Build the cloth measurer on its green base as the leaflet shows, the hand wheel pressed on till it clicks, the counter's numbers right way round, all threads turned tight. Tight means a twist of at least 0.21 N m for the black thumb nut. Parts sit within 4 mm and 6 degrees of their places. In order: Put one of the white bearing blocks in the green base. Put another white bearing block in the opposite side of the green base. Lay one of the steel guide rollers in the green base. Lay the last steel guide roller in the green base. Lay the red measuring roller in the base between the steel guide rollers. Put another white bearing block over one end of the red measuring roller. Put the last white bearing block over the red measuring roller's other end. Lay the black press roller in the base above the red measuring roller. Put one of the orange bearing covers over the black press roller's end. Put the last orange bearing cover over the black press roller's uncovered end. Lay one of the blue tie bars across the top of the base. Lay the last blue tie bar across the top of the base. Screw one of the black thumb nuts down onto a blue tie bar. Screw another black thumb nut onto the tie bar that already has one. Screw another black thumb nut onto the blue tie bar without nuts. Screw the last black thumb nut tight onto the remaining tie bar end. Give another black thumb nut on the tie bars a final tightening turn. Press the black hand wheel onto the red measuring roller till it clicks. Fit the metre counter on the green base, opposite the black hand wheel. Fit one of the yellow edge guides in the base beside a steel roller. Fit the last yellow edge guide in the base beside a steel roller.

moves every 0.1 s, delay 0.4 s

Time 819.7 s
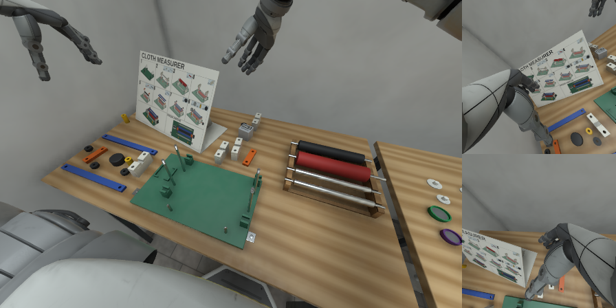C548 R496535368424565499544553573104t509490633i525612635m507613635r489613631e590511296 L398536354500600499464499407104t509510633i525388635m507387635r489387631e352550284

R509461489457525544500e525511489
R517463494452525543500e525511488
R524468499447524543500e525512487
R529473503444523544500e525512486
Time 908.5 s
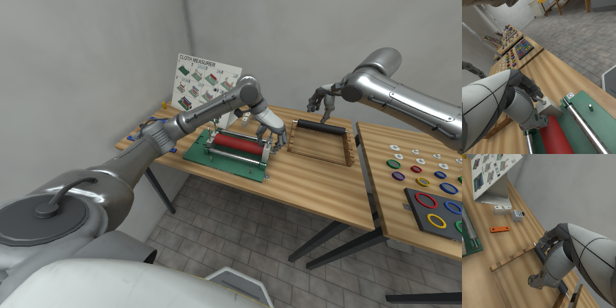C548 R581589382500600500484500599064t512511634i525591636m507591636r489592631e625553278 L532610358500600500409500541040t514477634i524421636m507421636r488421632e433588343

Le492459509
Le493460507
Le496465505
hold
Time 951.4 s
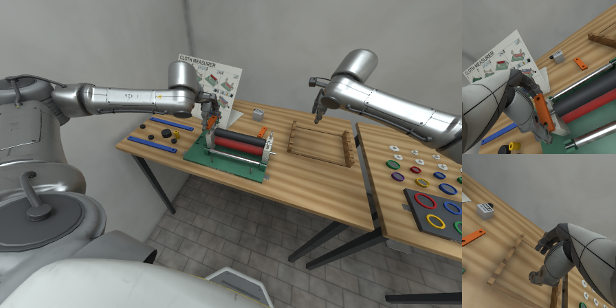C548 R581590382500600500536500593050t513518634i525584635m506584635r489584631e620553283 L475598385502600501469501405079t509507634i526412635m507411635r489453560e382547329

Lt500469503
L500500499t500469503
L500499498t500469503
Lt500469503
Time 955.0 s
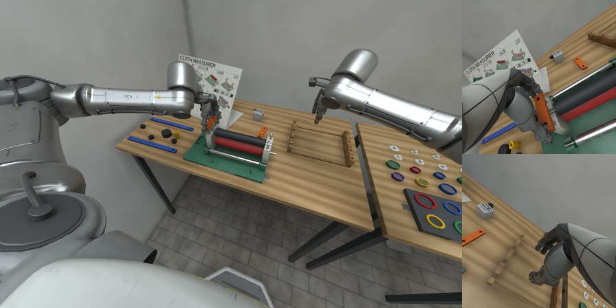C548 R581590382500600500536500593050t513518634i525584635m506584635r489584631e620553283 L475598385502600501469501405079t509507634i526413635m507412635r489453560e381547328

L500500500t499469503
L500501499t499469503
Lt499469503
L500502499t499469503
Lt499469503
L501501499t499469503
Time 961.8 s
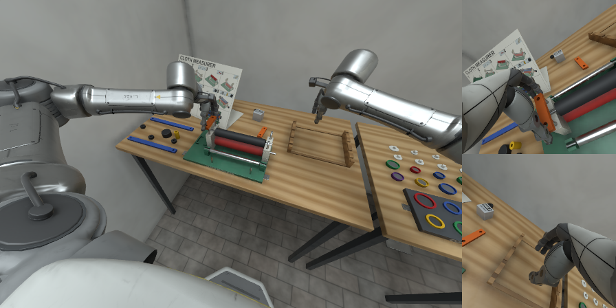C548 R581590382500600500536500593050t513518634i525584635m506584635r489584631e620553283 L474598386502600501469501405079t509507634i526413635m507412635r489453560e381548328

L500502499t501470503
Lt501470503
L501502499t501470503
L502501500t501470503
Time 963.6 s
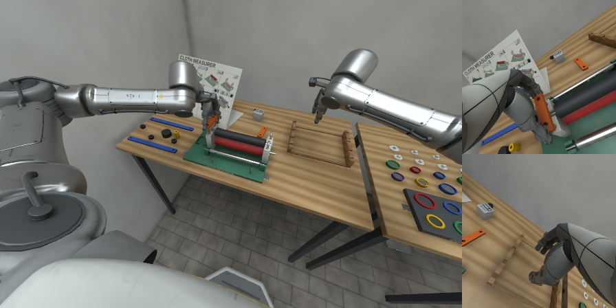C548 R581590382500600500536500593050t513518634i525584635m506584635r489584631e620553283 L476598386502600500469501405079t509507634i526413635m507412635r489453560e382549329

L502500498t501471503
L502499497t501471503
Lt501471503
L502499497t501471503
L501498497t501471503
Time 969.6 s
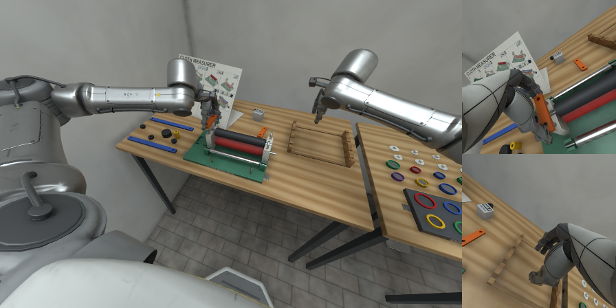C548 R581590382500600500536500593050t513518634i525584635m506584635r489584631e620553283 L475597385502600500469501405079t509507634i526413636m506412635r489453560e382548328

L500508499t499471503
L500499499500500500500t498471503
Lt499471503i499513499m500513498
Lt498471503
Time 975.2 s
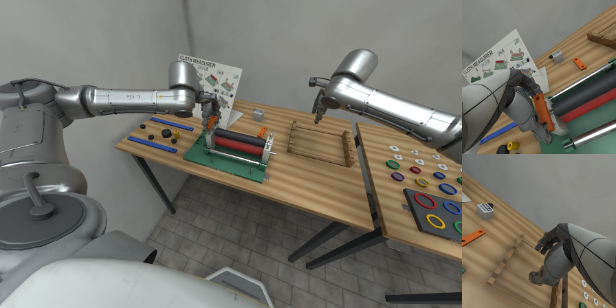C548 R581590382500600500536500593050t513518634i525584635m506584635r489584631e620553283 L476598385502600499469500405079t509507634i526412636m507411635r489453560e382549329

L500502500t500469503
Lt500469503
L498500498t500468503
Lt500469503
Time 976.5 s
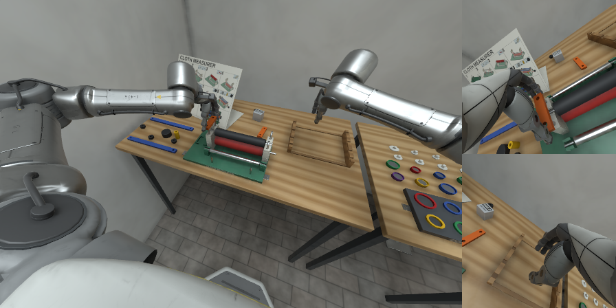C548 R581590382500600500536500593050t513518634i525584635m506584635r489584631e620553283 L475598385503600499469500405079t509507634i526412636m507411635r489453560e381549328

L501502499t500469503
Lt500469503
L501500499t500469503
L501500500t500469503
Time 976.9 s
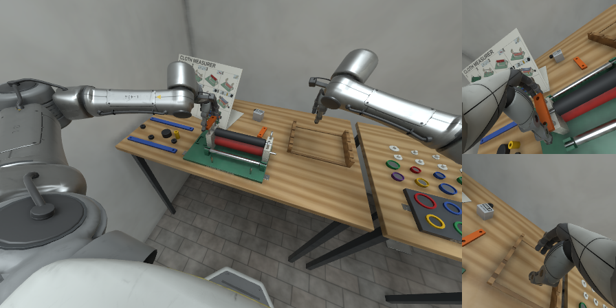C548 R581590382500600500536500593050t513518634i525584635m506584635r489584631e620553283 L475598385503600499469500405079t509507634i526412636m507411635r489453560e381549328

L501500501t500469503
L502499501t501469503
Lt501469503
L501499499t501469503
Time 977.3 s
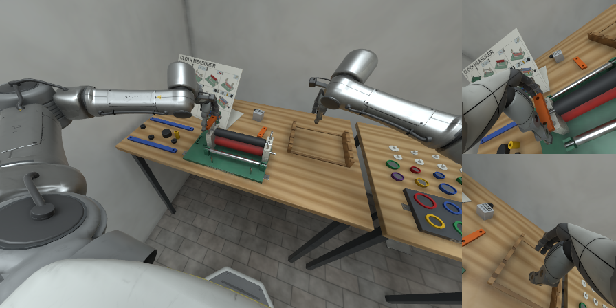C548 R581590382500600500536500593050t513518634i525584635m506584635r489584631e620553283 L475598385503600499469500405079t509507634i526412636m507411635r489453560e382549329

L501497498t501469503
L501498498t501469503
L501500499t501469503
L501501499t501469503
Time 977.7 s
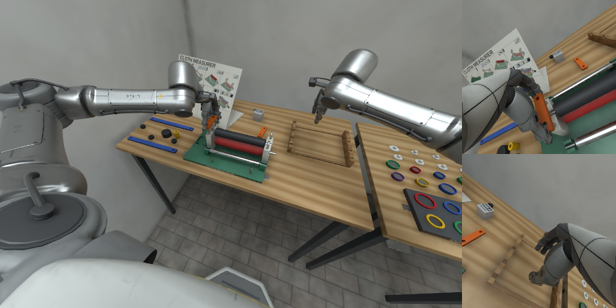C548 R581590382500600500536500593050t513518634i525584635m506584635r489584631e620553283 L475598386502600499469500405079t509507634i526412636m507411635r489453560e382549329

L501502498t501469503
Lt501469503
L501502499t501469503
L500502499t501469503
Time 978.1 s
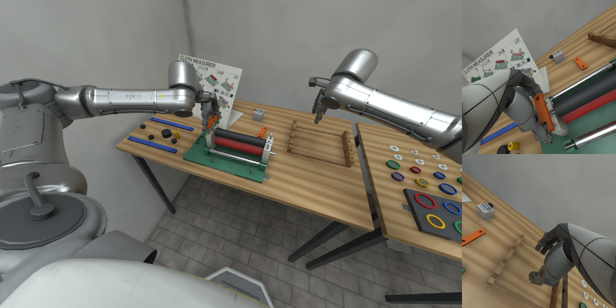C548 R581590382500600500536500593050t513518634i525584635m506584635r489584631e620553283 L475598386503600499469500405079t509507634i526412636m507411635r489453560e382550329

L501500498t501469503
L503500498t501469503
L502500498t501469503
L501499497t501469503
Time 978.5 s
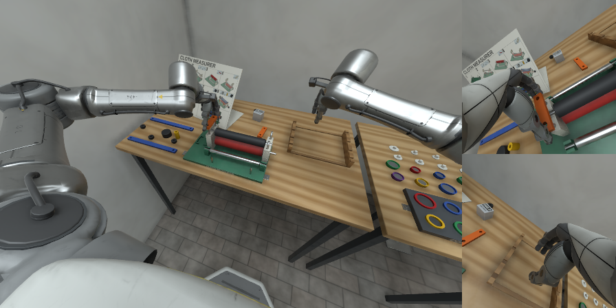C548 R581590382500600500536500593050t513518634i525584635m506584635r489584631e620553283 L475598386503600499469500405079t509507634i526412636m507411635r489453560e382550329

L502499496t501469503
L501498497t501469503
L500498497t501469503
L500499498t501469503
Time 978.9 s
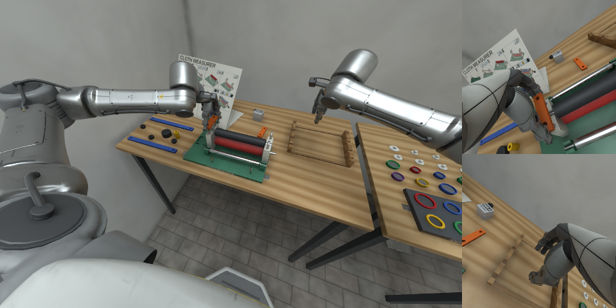C548 R581590382500600500536500593050t513518634i525584635m506584635r489584631e620553283 L476598386502600499469500405079t509507634i526412636m507411635r489453560e382550329

L501500499t501469503
L501501499t501469503
L501502498t501469503
L500502498t501469503
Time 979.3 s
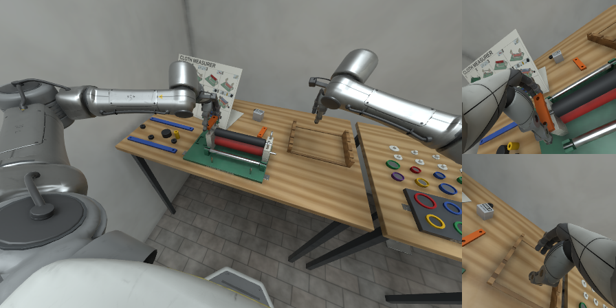C548 R581590382500600500536500593050t513518634i525584635m506584635r489584631e620553283 L476598385502600499469500405079t509507634i526412636m507411635r489453560e382550329

L500502499t501469503
L500501499t501469503
L500500497t501469503
L499500497t501469503
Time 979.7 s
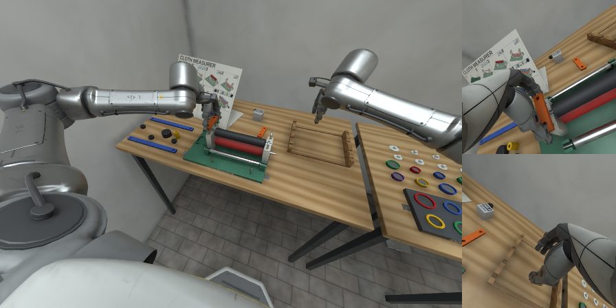C548 R581590382500600500536500593050t513518634i525584635m506584635r489584631e620553283 L476598385503600499469500405079t509507634i526412636m507411635r489453560e382550329

Lt501469503
L499499498t501469503
L499499497t501469503
L498498497t501469503
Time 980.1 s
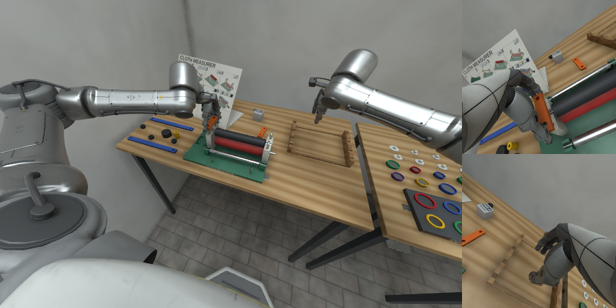C548 R581590382500600500536500593050t513518634i525584635m506584635r489584631e620553283 L476598385503600499469500405079t509507634i526412636m507411635r489453560e382550329

Lt501469503
L500500499t501469503
L500501499t501469503
L500502499t501469503
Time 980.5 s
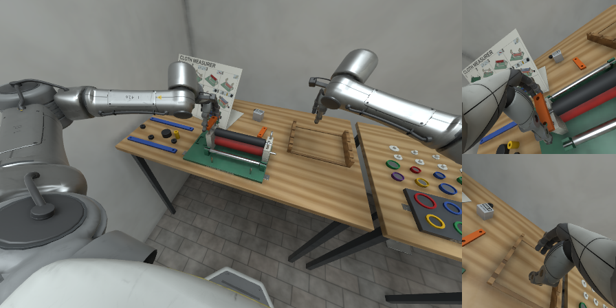C548 R581590382500600500536500593050t513518634i525584635m506584635r489584631e620553283 L475598384502600499469500405079t509507634i526412636m507411635r489453560e381549328

L501502499t501469503
Lt501469503
L501501500t501469503i499514498
L500500500t501469503
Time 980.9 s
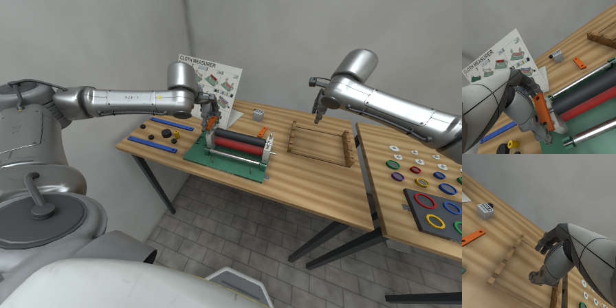C548 R581590382500600500536500593050t513518634i525584635m506584635r489584631e620553283 L475598384503600499469500405079t509507634i526412636m507411635r489453560e381550328

Lt501469503
L499499499t501469503
L499498500t501469503
L499499500t501470503m499515497
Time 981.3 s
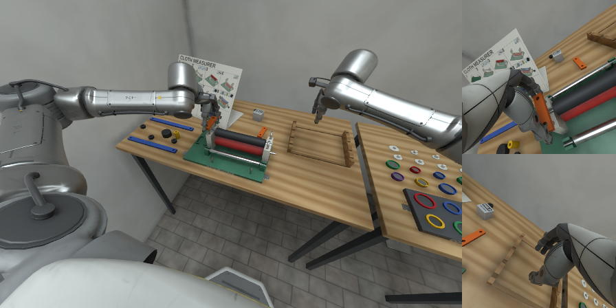C548 R581590382500600500536500593050t513518634i525584635m506584635r489584631e620553283 L475598385502600499469500405079t509507634i526412635m507411635r489453560e381550329

L499498499t501470503
Lt501470503
L500499499t501470503
L501500499t501470503
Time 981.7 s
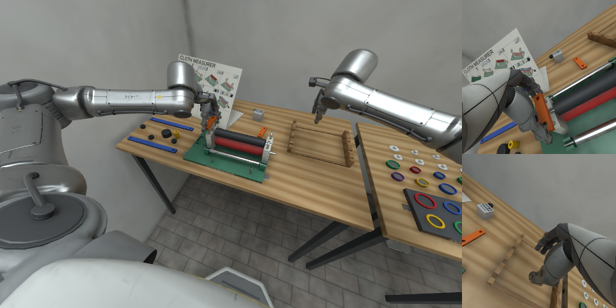C548 R581590382500600500536500593050t513518634i525584635m506584635r489584631e620553283 L475598385503600499469500405079t509507634i527412635m507411635r489453560e381549328

L501501499t501470503
L501502499t501470503
Lt501469503
L501502498t501469503
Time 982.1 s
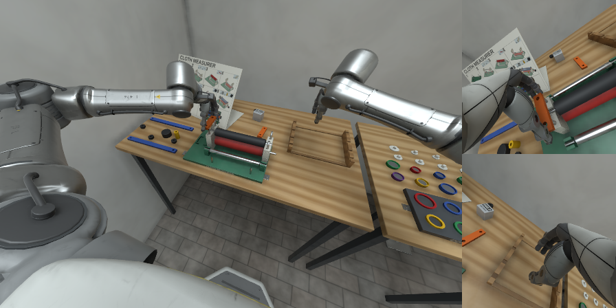C548 R581590382500600500536500593050t513518634i525584635m506584635r489584631e620553283 L474598385503600499469500405079t509507634i526412635m507411635r489453560e381549328

Lt501470503
Lt501470503
Lt501470503
L500502499t501470503
Lt501470503
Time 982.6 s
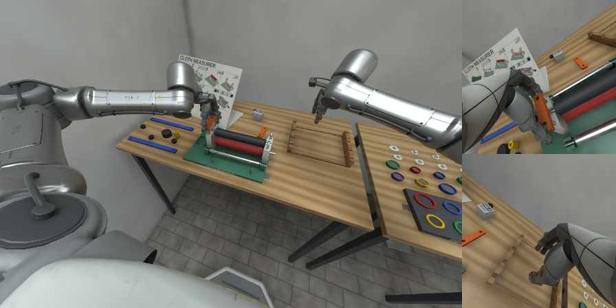C548 R581590382500600500536500593050t513518634i525584635m506584635r489584631e620553283 L475599385503600499469500405079t509507634i526412635m507411635r489453560e381550328

L501501499t501469503
L501500499t501470503
Lt501470503
L500501499t501470503
Lt501470503
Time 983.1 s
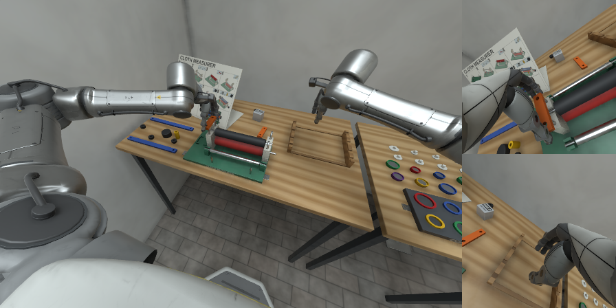C548 R581590382500600500536500593050t513518634i525584635m506584635r489584631e620553283 L474598385503600499469500405079t509507634i526412635m507411635r489453560e381550328

L500502499t501470503
Lt501470503
L501501500t501470503
L501500501t501470503
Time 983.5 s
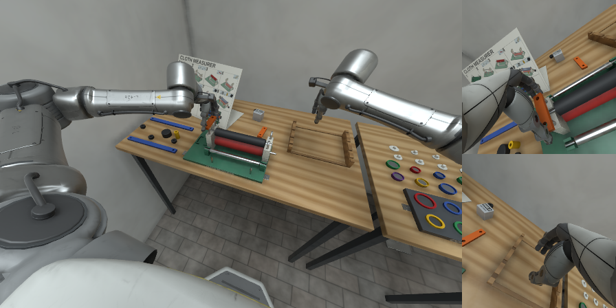C548 R581590382500600500536500593050t513518634i525584635m506584635r489584631e620553283 L474598385503600499469500405079t509507634i526412635m507411635r489453560e381550328

L500501500t501470503
Lt501470503
L500502498t501470503
Lt501470503
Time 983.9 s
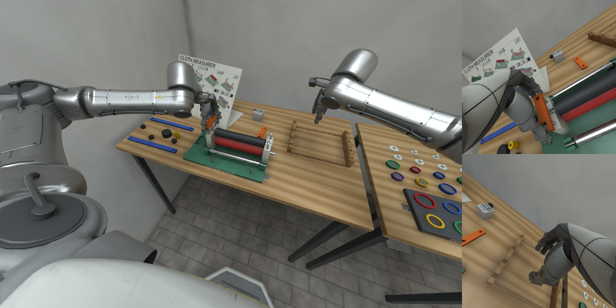C548 R581590382500600500536500593050t513518634i525584635m506584635r489584631e620553283 L475598386503600499469500405079t509507634i526412635m507411635r489453560e381550328

Lt501470503
L502500500t501470503
Lt501470503
L502500500t501470503
L502499500t501470503
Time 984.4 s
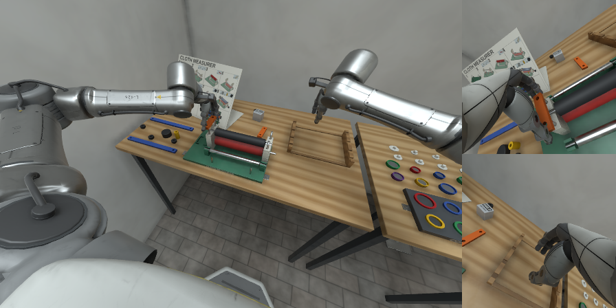C548 R581590382500600500536500593050t513518634i525584635m506584635r489584631e620553283 L474599386503600499469500405079t509507634i526412635m507411635r489453560e381550328

L502499499t501470503
L503499499t501470503
L503498498t501470503
Lt501470503
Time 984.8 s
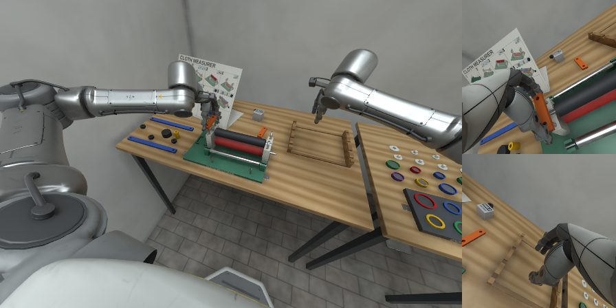C548 R581590382500600500536500593050t513518634i525584635m506584635r489584631e620553283 L475598386502600499469500405079t509507634i526412635m507411635r489453560e382550329

L501500498t501470503
L500501498t501470503
L500502498t501470503i498514499
L500503499t501470503
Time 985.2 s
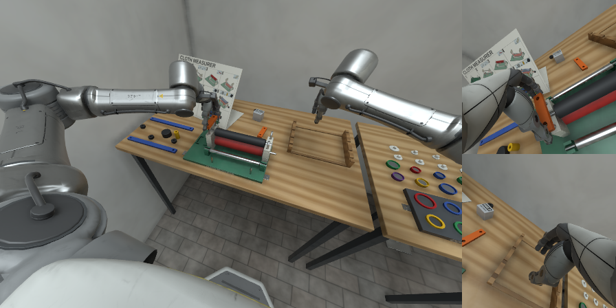C548 R581590382500600500536500593050t513518634i525584635m506584635r489584631e620553283 L476598386502600499469500405079t509507634i526412635m507411635r489453560e382550329

L499502499t501470503
L499501498t501470503
L501500498t501470503
L500500499t501470503i499515498
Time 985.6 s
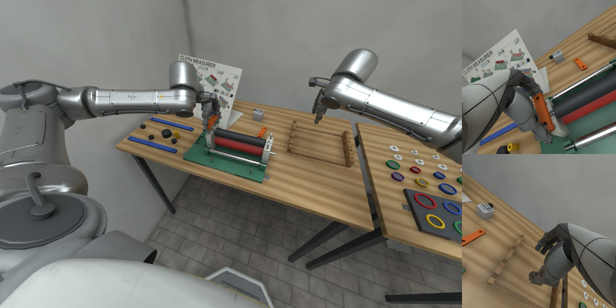C548 R581590382500600500536500593050t513518634i525584635m506584635r489584631e620553283 L476598386503600499469500405079t509507634i526412635m507411635r489453560e382550329

L500500498t501470503
L501499497t501470503
L502499497t501470503
L502498497t501470503
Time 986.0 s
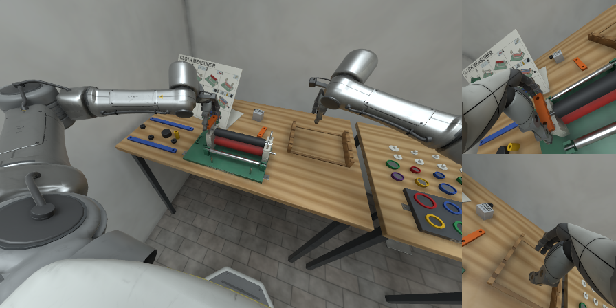C548 R581590382500600500536500593050t513518634i525584635m506584635r489584631e620553283 L476598386503600499469500405079t509507634i526412636m506411635r489453560e382550329

Lt501470503
L501500498t501470503
Lt501470503
L500502499t501470503
